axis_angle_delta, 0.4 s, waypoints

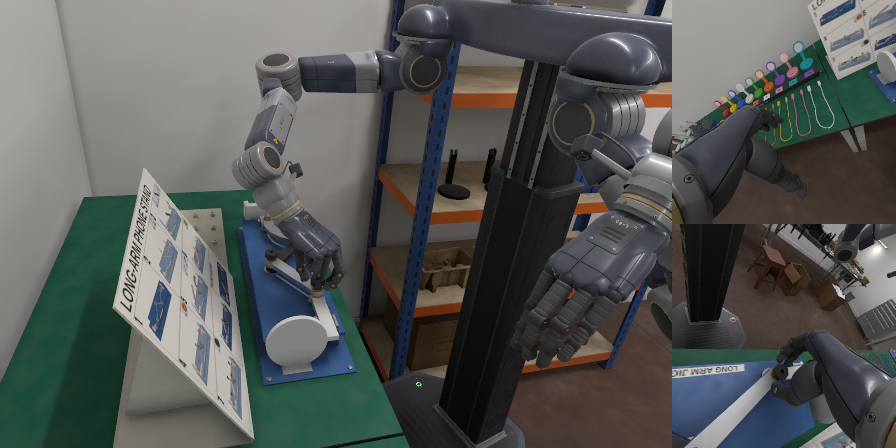R 410 -25 99, 0 0 -100, -65 76 0, 31, tips 14 23 124, 24 69 125, 7 70 126, -10 42 57, -22 42 51. L 338 398 279, 0 0 -100, -100 0 0, 96, tips 15 12 123, 21 -106 124, 4 -106 125, -13 -107 122, -28 -104 102. Base. Camera 781 629 613, -47 -75 -47, -87 50 6

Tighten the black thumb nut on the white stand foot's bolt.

right position: -0.1 0.0 0.0; rotation: 0.00 0.00 1.00 44.2; gripper: 3.4; thumb: 0.0 -0.1 0.0; index: -0.1 0.3 0.0; middle: 0.0 0.1 0.0; ring: 0.0 -0.1 0.6; little: 0.1 -0.2 0.7
left position: -0.1 0.1 0.0
base: 0.0 0.0 0.0
